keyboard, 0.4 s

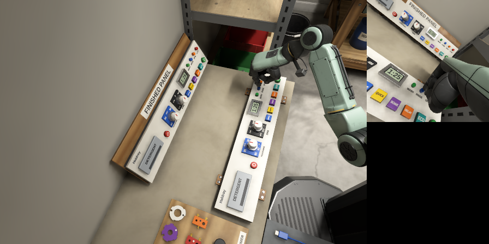R 227 733 599, 0 100 0, -93 0 38, 0, tips 27 53 97, 23 57 149, 8 52 90, -14 49 80. Camera 1646, -9 85 51, 99 10 0

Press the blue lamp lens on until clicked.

> d3 f20 s2 index -1 3 1
